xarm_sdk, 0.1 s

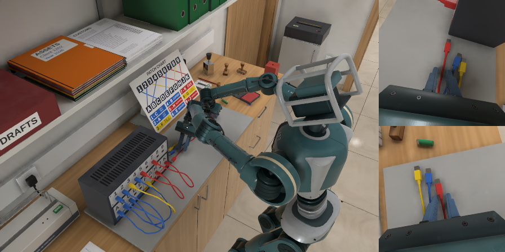R 610 -170 31, 9 -44 -90, -98 -22 1, 20. L 557 126 34, -14 55 -82, 97 23 -1, 20. Base. Camera -232 903 1150, 52 -54 -66, -73 -69 0
right.set_servo_cartesian([609.8, -169.9, 30.9, 179.1, -26.3, -76.8])
right.set_gripper_position(158)
left.set_servo_cartesian([556.6, 126.1, 33.6, -179.5, -34.8, 102.9])
left.set_gripper_position(158)
base.move(0.0, 0.0, 0.0)

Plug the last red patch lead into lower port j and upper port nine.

right.set_servo_cartesian([610.6, -172.4, 30.6, 179.3, -28.6, -76.9])
left.set_servo_cartesian([556.2, 132.2, 32.9, -179.7, -36.5, 103.0])
base.move(-0.1, 0.1, 0.0)
